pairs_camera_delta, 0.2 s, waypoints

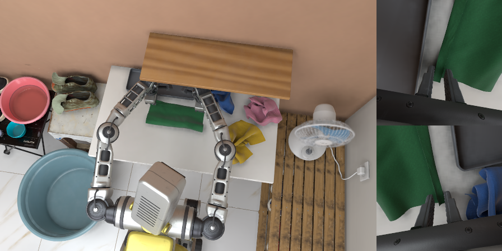R 63 -88 1632, 2 33 94, 16 -93 32, 20. L -168 -125 1653, 2 33 94, -15 93 -32, 20. Base. Camera 2320, -2 -33 -94

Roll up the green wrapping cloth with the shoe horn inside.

R: position x=+1 y=-3 z=-9 rotation rx=+1.0 ry=+0.4 rz=-0.2 | L: position x=-2 y=-2 z=-6 rotation rx=+0.7 ry=+0.0 rz=+0.0 | base forward=+0 left=+0 turn_left=+0.0
